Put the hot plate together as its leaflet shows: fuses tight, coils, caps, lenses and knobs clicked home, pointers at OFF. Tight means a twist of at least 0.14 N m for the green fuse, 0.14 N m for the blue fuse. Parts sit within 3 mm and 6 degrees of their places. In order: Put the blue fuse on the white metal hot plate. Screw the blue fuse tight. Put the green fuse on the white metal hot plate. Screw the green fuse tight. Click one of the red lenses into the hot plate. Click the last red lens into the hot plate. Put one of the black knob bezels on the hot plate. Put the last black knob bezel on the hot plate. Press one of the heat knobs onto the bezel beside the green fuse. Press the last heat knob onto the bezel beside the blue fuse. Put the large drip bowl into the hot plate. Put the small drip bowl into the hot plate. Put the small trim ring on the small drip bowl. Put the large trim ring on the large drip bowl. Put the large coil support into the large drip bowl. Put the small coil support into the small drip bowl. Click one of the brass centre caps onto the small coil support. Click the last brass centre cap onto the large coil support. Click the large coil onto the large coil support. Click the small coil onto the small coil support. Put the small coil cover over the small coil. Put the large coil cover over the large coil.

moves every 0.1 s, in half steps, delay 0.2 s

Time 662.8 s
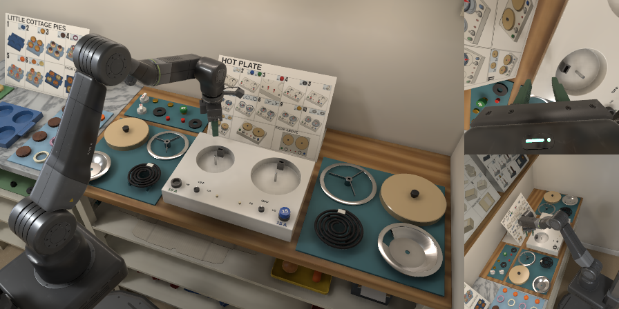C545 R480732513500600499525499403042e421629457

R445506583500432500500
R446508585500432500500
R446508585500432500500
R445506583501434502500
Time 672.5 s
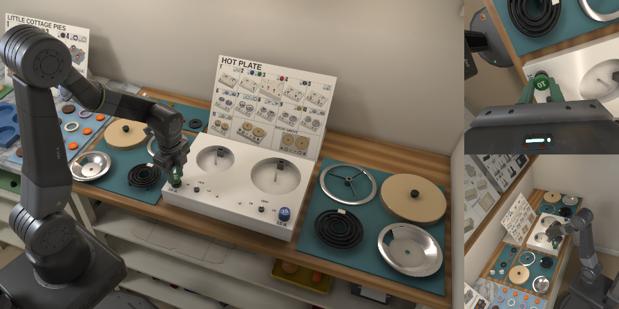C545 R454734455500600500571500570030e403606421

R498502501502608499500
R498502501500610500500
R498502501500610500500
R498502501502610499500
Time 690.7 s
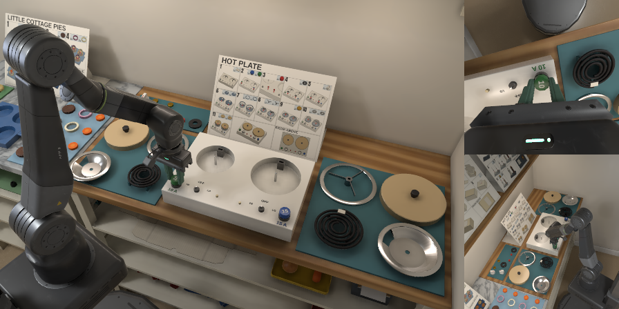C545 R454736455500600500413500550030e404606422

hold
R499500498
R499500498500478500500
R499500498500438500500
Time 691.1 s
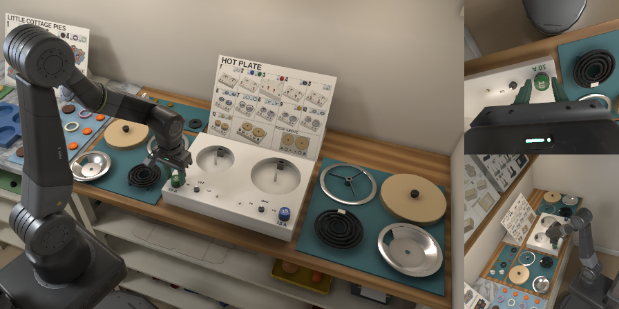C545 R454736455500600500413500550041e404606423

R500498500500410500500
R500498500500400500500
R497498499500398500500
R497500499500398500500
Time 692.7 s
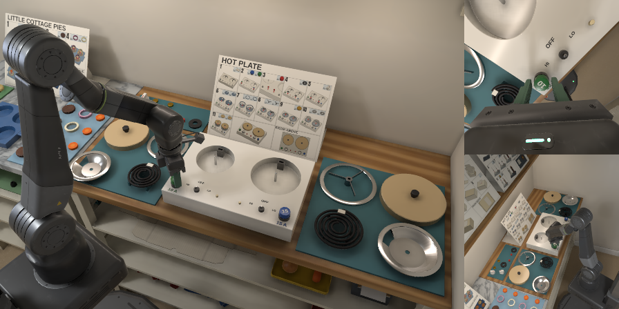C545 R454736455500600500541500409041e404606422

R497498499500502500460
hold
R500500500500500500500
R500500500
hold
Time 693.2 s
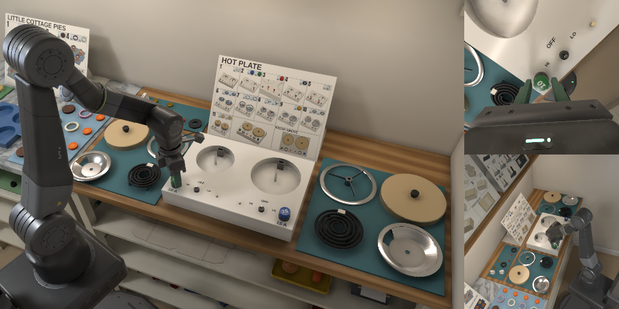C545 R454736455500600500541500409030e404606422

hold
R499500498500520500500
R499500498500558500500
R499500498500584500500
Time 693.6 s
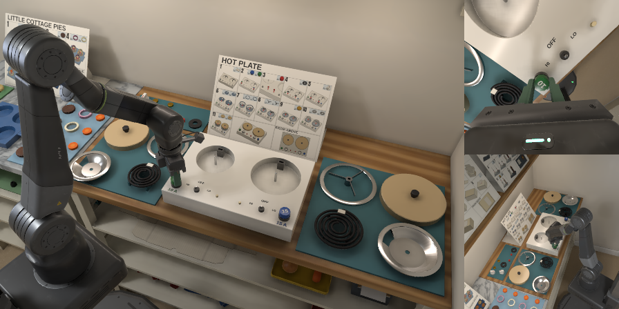C545 R454736455500600500536500407030e404606422

R499500498500592500500
R499500498500592500500
R501500497500592500500
R501500497500594500500
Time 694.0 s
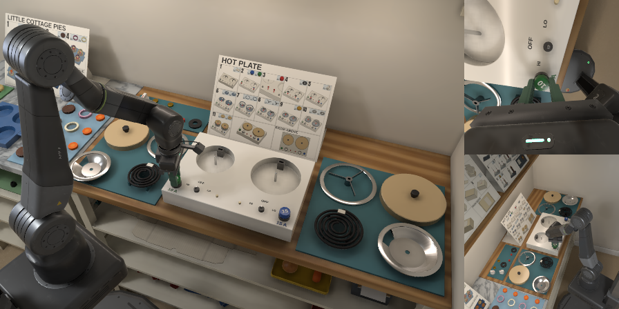C545 R454736455500600500472500404030e404606422

R501500497500594500500
R499500498500588500500
R499500498500578500500
R499500498500568500500
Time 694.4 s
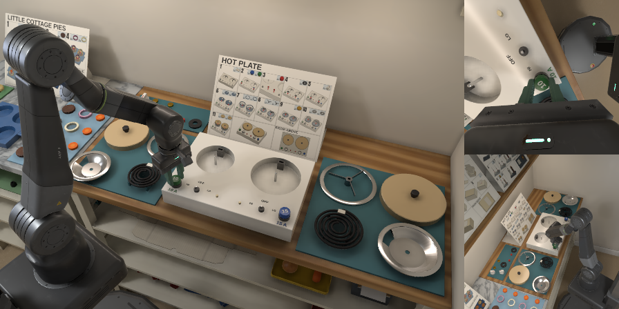C545 R454736455500600500418500442030e404606423

R499500498500556500500
R499500498500544500500
R499500498500536500500
R499500498500526500500
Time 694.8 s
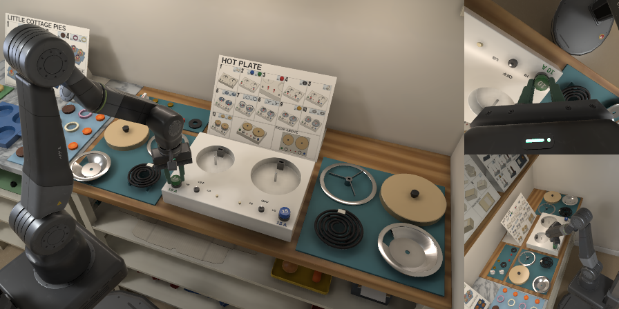C545 R454736455500600500402500482031e404606423

hold
R500500500500506500500
hold
hold
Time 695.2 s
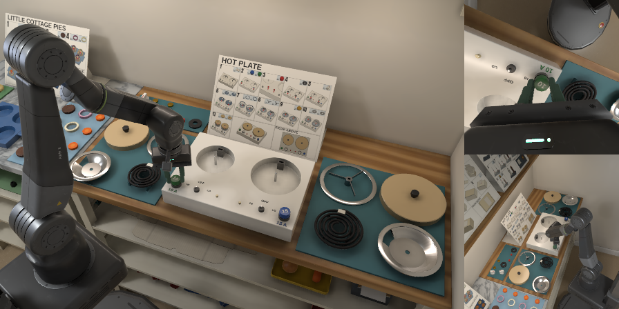C545 R454736455500600500401500490031e405606423

R500500500502502499515
R500500500502502499510
hold
hold
R499500498500502500500
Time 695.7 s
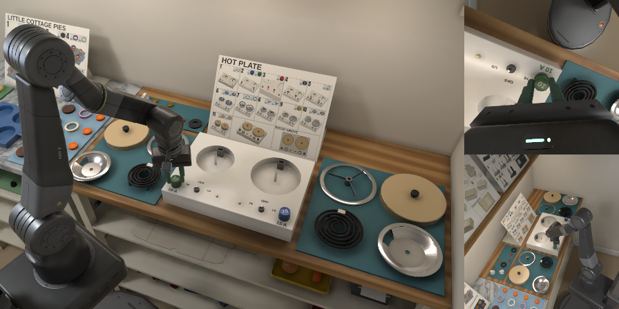C545 R454736455500600500400500490038e405606423

hold
hold
hold
hold
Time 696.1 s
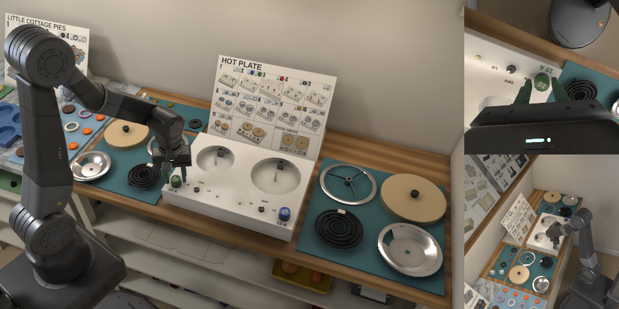C545 R454736455500600500400500491041e405606423

R498498501
hold
R498500501
hold
R497500499
hold
R498494501
R498466505
R495440515500500500488
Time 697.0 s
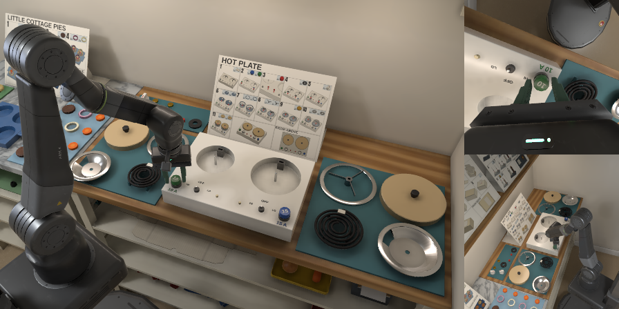C545 R454736455500600500400500491041e404606423

R489444546500498500500
R482466579500496500500
R480490599500494500500
R480504603500494500500
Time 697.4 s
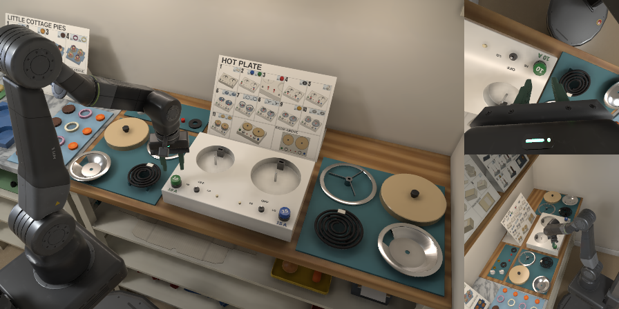C545 R451726467500600500401500489041e399605421

R479512602500494500500
R477514602502494499500
R477514602503494501500
R479514602503494501500
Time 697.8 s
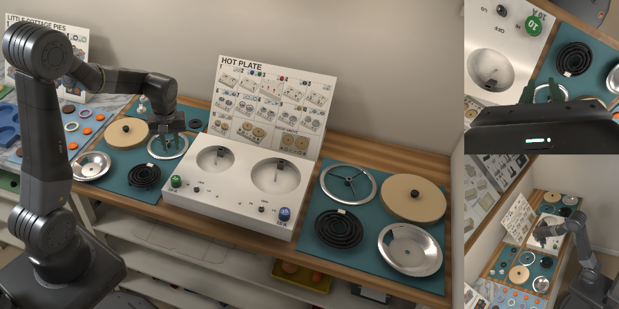C545 R447728487500600499401500485029e401609434

R478514600
R478514600500494500500
R478512600500494500500
R479514602502494499500
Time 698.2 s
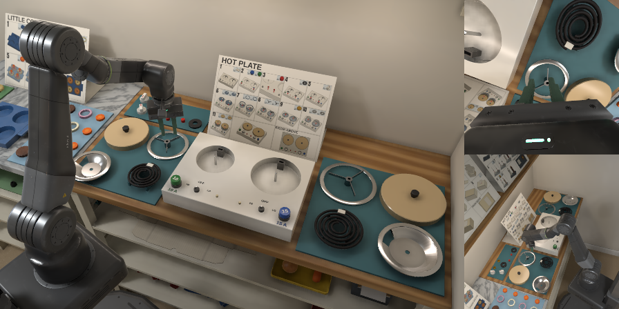C545 R442732511500600499402500480029e401616448

R478512600503494501500
R478512600503494501500
R479514602502494499500
R480518599502494499500
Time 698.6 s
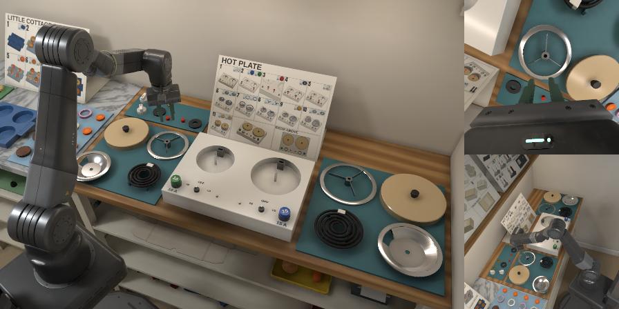C545 R438734534500600500403500476029e401626462

R481530592
R482542579500498500500
R489550546
R497546514
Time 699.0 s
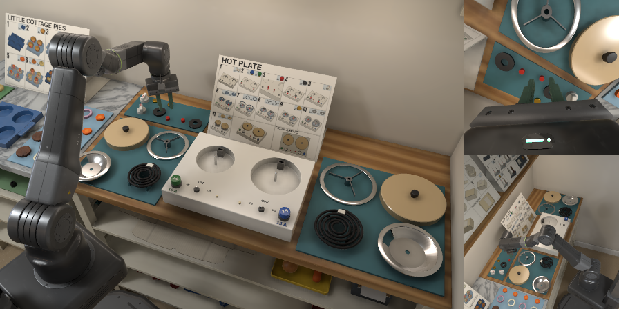C545 R434742552500600499403500474029e400639476

R501526497
R501508497
hold
hold
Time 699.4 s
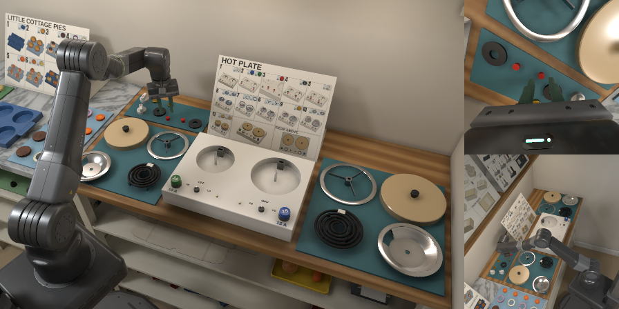C545 R434747553500600499403500474029e400643479

hold
hold
R500496496
R502496495
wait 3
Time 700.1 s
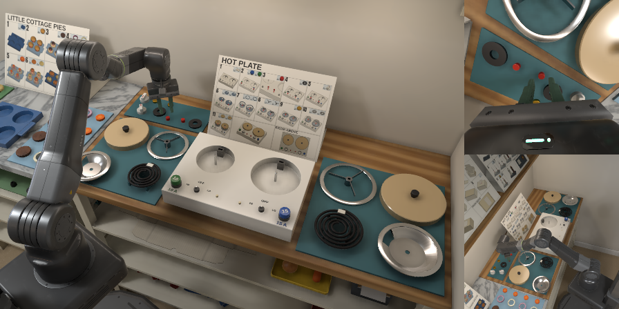C545 R434747553500600500403500474029e400643479

R500520496
R501538493
R501536493
R500518496
R499510498
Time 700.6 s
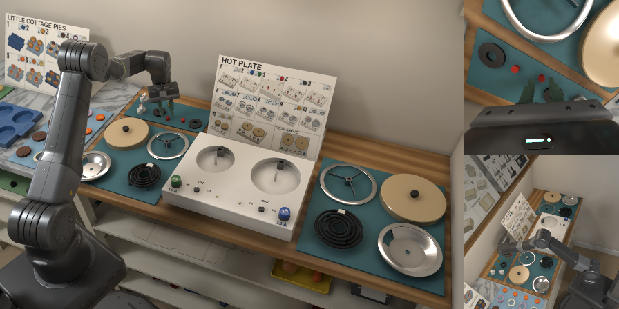C545 R434753552500600499403500474029e401646481

R499510498
R499508498
hold
R501498497
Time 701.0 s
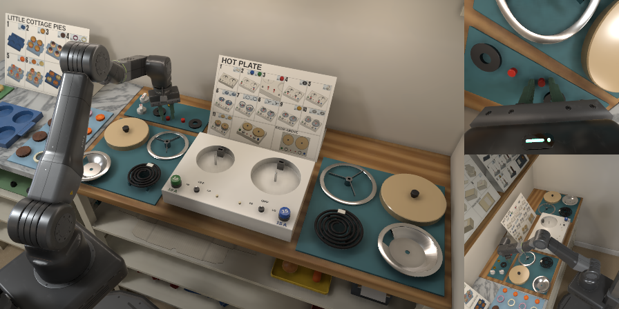C545 R434755552500600499403500474029e401647482

R501498497500500500471
hold
hold
hold
hold
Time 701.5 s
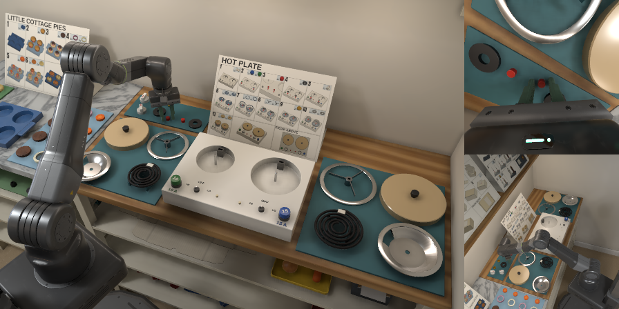C545 R434756552500600499403500474028e401647482

hold
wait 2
R501480497
R501462497
R499446498
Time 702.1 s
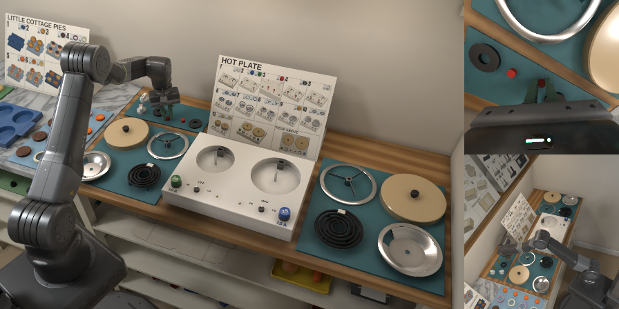C545 R434755552500600499403500474015e401646481

R498444496
R500462496
R501486497
hold
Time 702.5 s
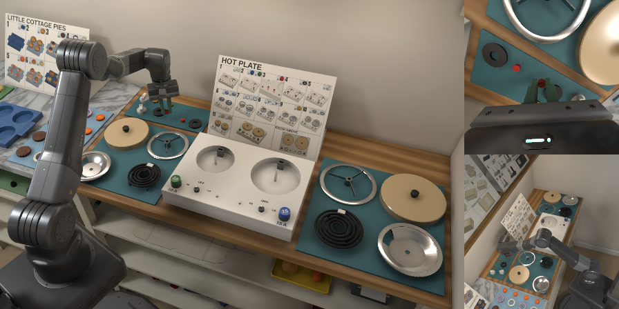C545 R434745552500600500403500474015e400642478

hold
R514492466
R529486434
R542480412503500501500
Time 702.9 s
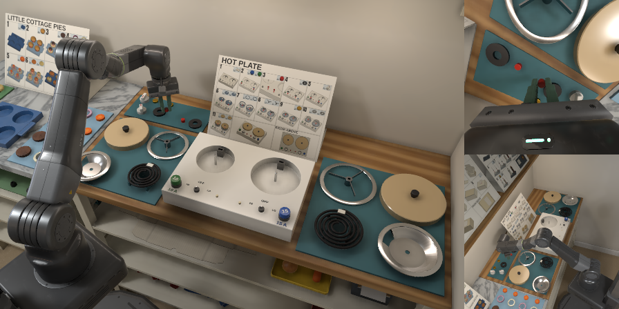C545 R435745550500600499403500474015e400640477

R544482406
R545482404
R544482402
R546482401
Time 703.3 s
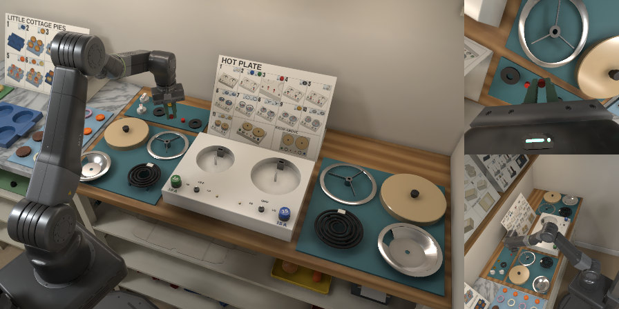C545 R444741531500600501403500474015e405629465

R546482401
R544482402
R544480402
R545480404
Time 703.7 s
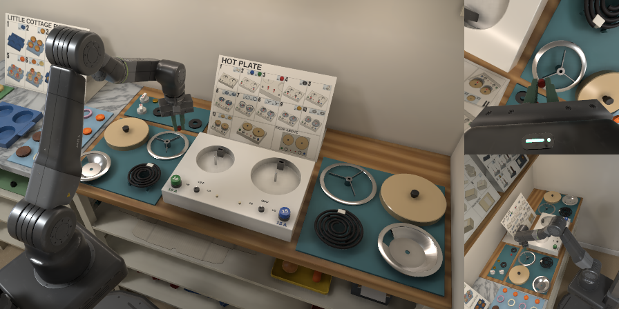C545 R454737510500600501403500474015e408621453

R545482404
R544482402
R544482402
R544482402
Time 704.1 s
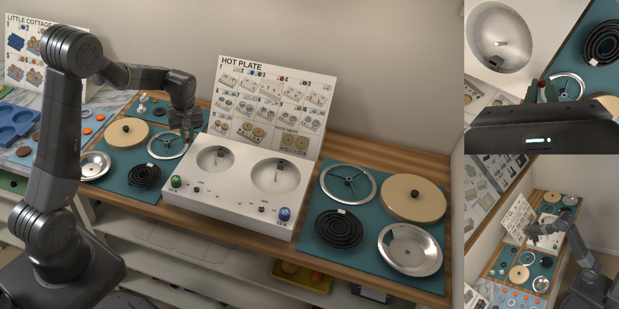C545 R463734492500600501403500474015e412615441

R545482404
R545482404
R542482403
R542482403
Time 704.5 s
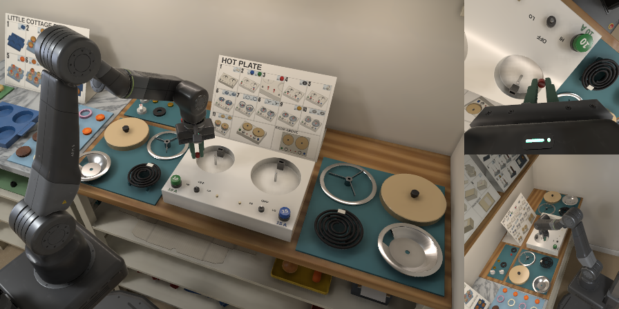C545 R474730469500600501403500474015e414612430

R543484405
R542498407
R537516416
R522536448
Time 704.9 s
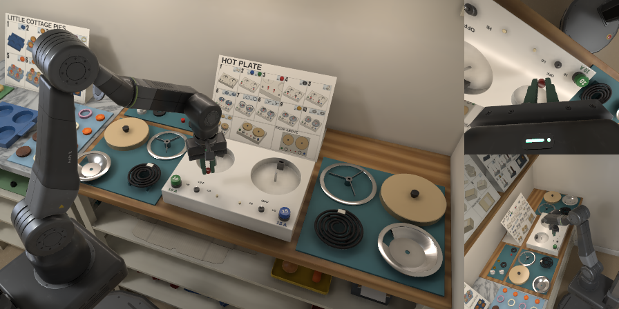C545 R482727451500600501403500474015e417610421

R508544482
R499530498
R498510501
hold
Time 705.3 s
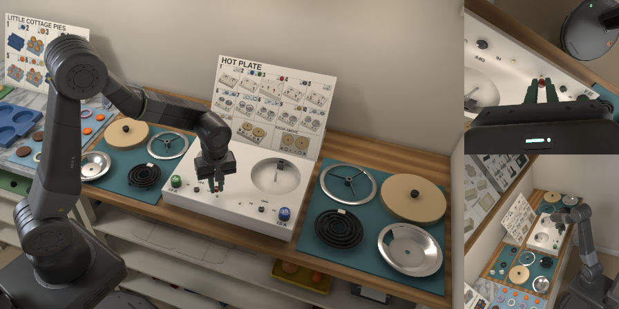C545 R486735442500600500403500474015e423612421

hold
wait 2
R494498502
hold
R496500502
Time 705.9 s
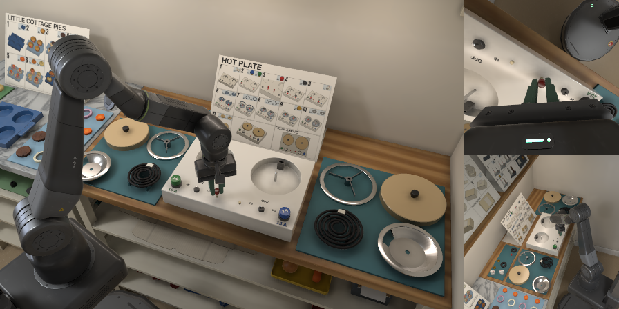C545 R486735442500600500403500474015e423612421

hold
hold
R500508500
R499518498
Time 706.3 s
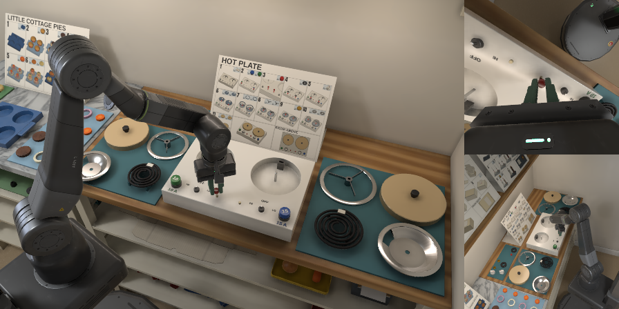C545 R486735443500600500403500474015e423612422

R499520498
R497516499
R497514499
R497514499
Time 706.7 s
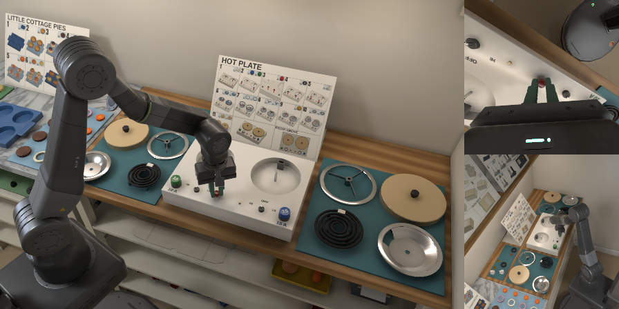C545 R486740442500600500403500474015e425614423

hold
R498508501
hold
hold
R498504501
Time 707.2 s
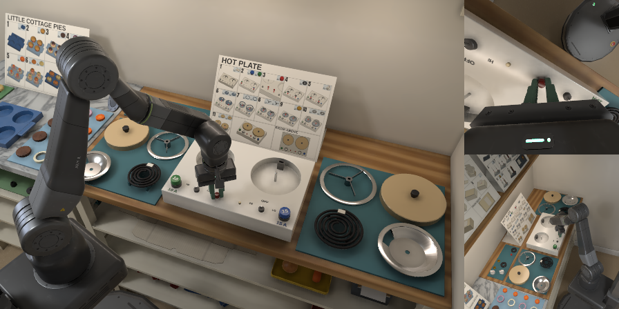C545 R486740442500600500403500474015e426614423

R498500501500500500515
R498500501500500500510
hold
hold
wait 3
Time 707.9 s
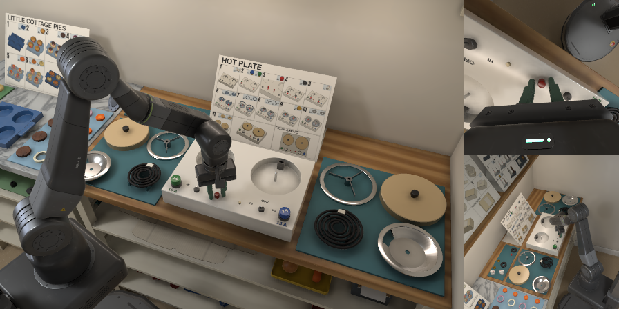C545 R486740443500600500403500474025e426614423

hold
R495464504
R491434515500498500503
R481436544500496500500
R471460577500492500500
R465482599500488500500
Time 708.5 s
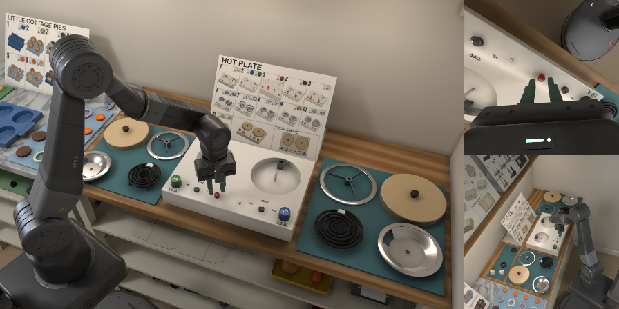C545 R485732445500600500404500473025e419611422

R464496601500486500500
R464504601500484500500
R464506601500484500500
R462506602502484499500
